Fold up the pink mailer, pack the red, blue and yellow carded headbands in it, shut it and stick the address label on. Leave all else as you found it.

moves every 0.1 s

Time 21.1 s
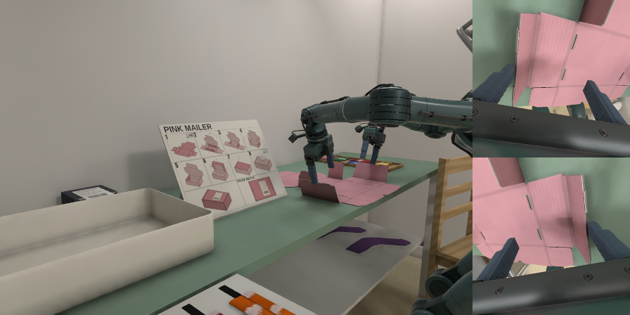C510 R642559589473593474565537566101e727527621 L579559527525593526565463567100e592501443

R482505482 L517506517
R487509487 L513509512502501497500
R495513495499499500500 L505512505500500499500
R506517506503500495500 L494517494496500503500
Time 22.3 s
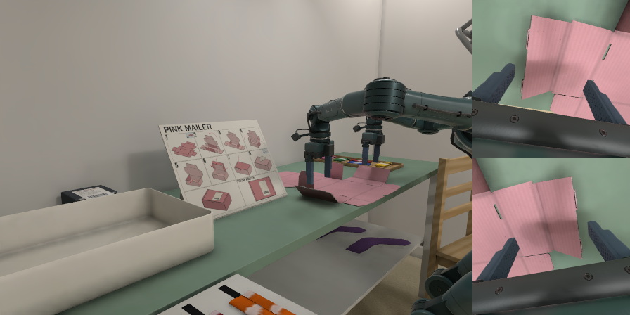C510 R647562595497600497570504571101e719522620 L574562521503600503570496571100e592497448

hold
R500500500 L500500500
hold
R497500499500497501469 L503500500500503500500
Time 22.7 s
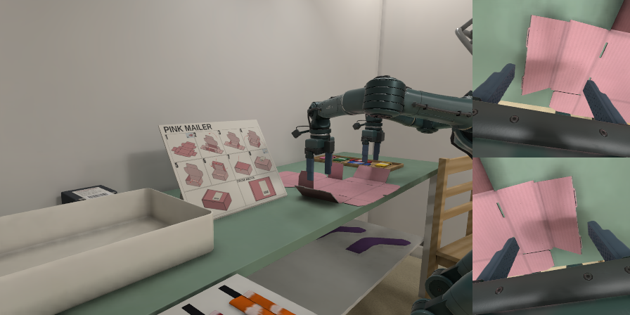C510 R647560595497600497570504571101e719521620 L574560521503600502570496571100e592496448

R483498492500483504500e489496497 L520499504500517501500
R467496484501468508500 L538498508500533502500
R459495480502460510500 L547496509500541502500e500495505
R459495480501459510500 L548497509500541502500e500494508
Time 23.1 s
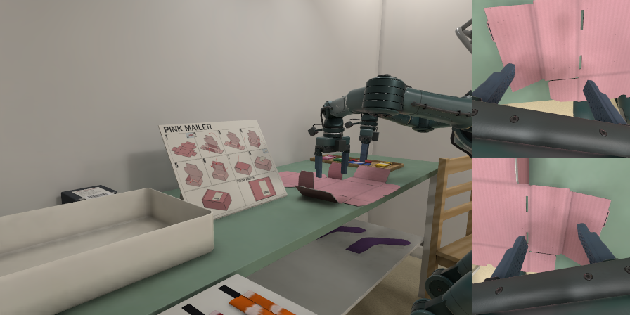C510 R635559589489599496537508593069e711520617 L587559524501600501592499538100e592495449

R459495481501460511500 L547499511500541502500e500493514
R459495481501460511500 L547501512500541501500
R459497481502459511500 L547504513500541501500
R460503481502459511500 L546507513500541502500
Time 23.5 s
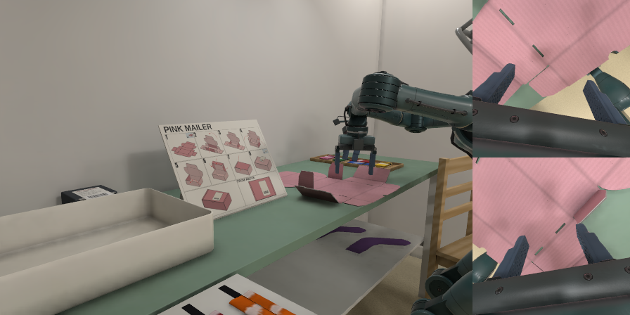C510 R618557580479597487476508597070e700520611 L608559529499600502597502477100e592493456

R468518485501459511500 L543513514500541502500
R478532490501462510500 L539520513500538501500e501504531
R488542495501475507500 L528532509500525500500
R494544497501489503500 L515539505500511500500
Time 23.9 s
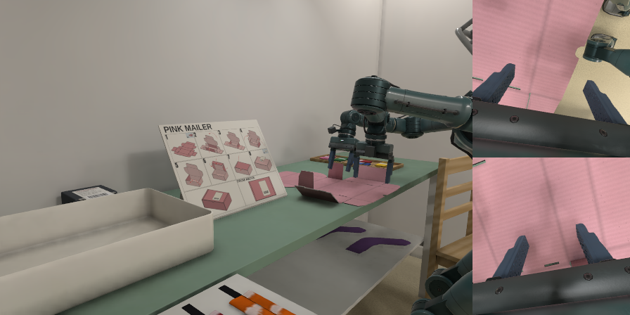C510 R608568575476594476431501572070e694527605 L624568535497600502573504432100e592496469

R498537499500497501500e501515496 L505534501
R499527500e502509498 L501523500
R500519501 L500513500
R501517500 L500509500
